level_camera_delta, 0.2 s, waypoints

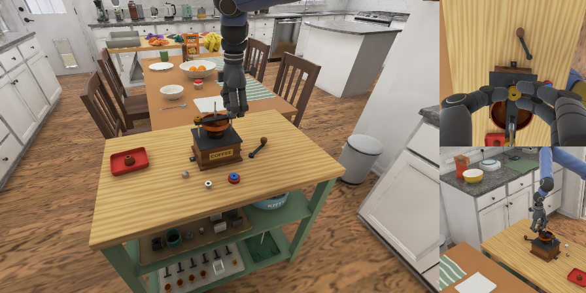R 42 354 641, 0 100 -1, 34 -1 -94, 12, tips 0 -19 158, 15 15 159, -15 16 159. Base. Head -3 38. Camera 526, 0 62 79, 100 0 0

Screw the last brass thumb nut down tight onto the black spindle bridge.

R501500499501550499488t500510495i500493497m500492497 B500500500 E501500
